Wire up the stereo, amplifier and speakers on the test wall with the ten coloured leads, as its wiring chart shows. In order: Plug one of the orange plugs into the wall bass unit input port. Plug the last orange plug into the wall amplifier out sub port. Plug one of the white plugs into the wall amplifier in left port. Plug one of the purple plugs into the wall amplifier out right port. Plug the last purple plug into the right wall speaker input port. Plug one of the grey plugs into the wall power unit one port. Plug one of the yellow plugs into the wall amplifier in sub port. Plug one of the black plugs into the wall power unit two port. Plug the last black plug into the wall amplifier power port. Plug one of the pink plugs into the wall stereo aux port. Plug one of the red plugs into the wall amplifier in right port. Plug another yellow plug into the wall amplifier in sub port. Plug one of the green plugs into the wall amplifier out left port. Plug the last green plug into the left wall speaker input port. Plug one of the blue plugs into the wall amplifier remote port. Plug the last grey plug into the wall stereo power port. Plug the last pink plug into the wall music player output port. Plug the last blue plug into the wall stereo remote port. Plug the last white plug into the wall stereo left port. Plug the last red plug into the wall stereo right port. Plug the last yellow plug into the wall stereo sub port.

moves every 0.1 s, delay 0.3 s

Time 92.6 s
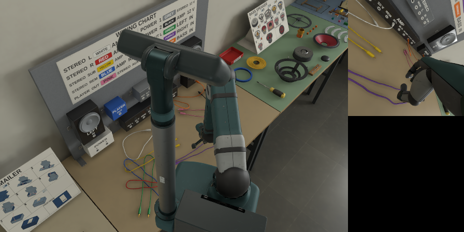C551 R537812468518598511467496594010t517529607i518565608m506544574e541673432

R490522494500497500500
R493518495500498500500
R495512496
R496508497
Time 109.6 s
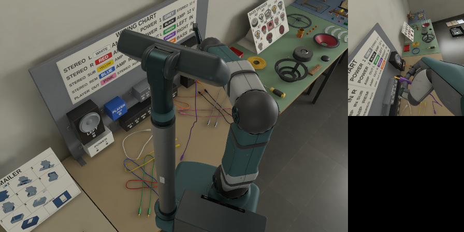C551 R513685484429551549570541559000t518535606i519556608m506545563e547627355

R501486500528500506500
R503486494528500506500
R504486490528500506500
R504487487527500506500
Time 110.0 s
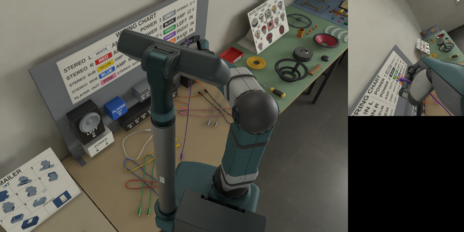C551 R512677489426521564567519572000t518535606i519556608m506545563e547627355

R504489487525500505500
R504489489523500505500
R503490492521500505500
R502492494519500504500
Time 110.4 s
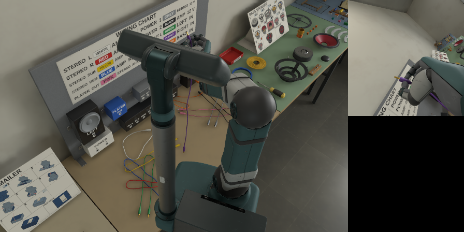C551 R514669484426489566567495574000t518535606i519556608m506545563e547627358

R502494495516500503500
R502494495513500503500
R502495494511500502500
R501496494509500502500t502508496i502491494
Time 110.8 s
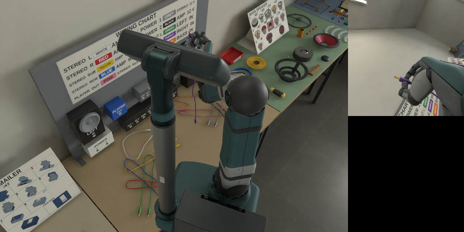C551 R515664481427466560568477570000t518535606i519556608m506545563e545628368

R498498495505499501500t502505498i501494496m500500499
R494499495501498501500t502503499i501495497
R490500492500497500500t501504499
R486500489500496500500
